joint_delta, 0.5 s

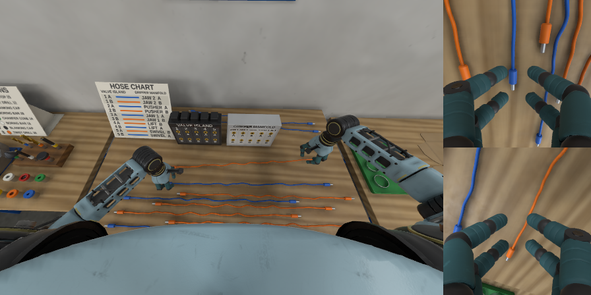R joints 24 64 -41 91 66 -77 -8, 432 -405 961, -1 0 -100, 89 45 -1, 21, tips 19 -19 131, 19 19 131, -19 18 131, -19 -19 131. L joints -6 42 -26 118 34 -91 38, 328 238 925, 0 0 -100, -100 -1 0, 22, tips 19 19 131, 19 -19 131, -19 -19 131, -19 19 131. Torso joints 892. Base. Head 0 60. Camera 120 -1 1575, 51 0 -86, 0 -100 0

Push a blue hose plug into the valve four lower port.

R557413514233485538489501t500500500i500501500m500500500r500499500 L506479477460476528494501t500500500i500500500m500500500r500500500 B500500500
